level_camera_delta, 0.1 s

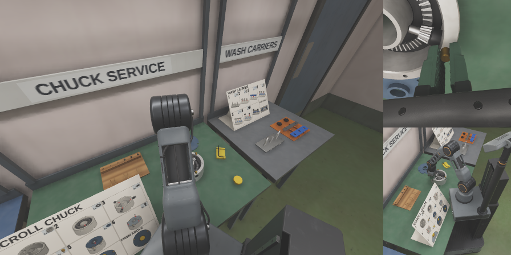R -87 679 506, 0 100 0, -85 0 -52, 11. Base. Head -59 41. Camera 765, 0 65 76, 100 0 0

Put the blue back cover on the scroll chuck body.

R500499501500500500511
